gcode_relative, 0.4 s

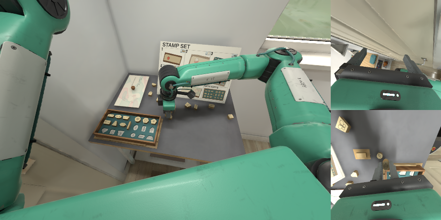R 459 -104 74, -1 0 -100, -98 19 1, 20. L 238 294 767, -38 76 -52, 68 -15 -72, 110. Base. Head -12 52. Camera 128 -17 544, 60 -13 -79, -21 -98 0

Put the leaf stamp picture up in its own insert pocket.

T1 G91 G1 X-3.1 Y61.4 Z-0.5 A-0.2 B0.2 C-33.2 S13.9
T2 G91 G1 X0.2 Y0.5 Z-0.1
